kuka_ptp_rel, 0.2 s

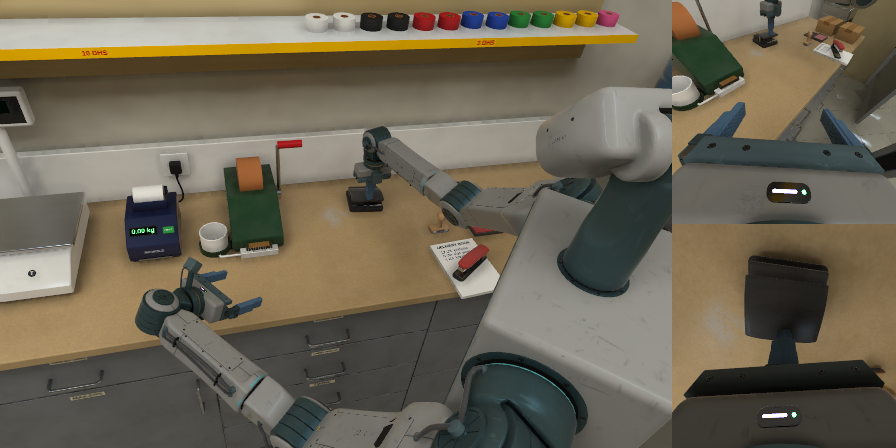R joints 38 37 47 -152 92 16, 616 -640 67, -1 0 -100, -65 -76 1, 0. L joints 35 -8 66 60 -102 100, 643 -25 176, -17 -89 -42, -98 17 4, 110. Torso joints 911. Camera 142 498 1010, 34 -67 -66, -86 -51 7

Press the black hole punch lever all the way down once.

R: PTP_REL {A1 0.02, A2 0.01, A3 -0.11, A4 0.02, A5 -0.07, A6 -0.06}
L: PTP_REL {A1 -0.02, A2 -0.03, A3 0.03, A4 -0.05, A5 0.01, A6 0.00}
